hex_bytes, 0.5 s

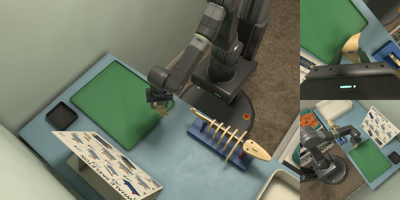R -32 1052 618, -4 100 3, 99 4 11, 51. Base. Camera 1185, -6 85 52, 100 7 0

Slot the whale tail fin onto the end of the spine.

7869326C884F81235FA64800800800
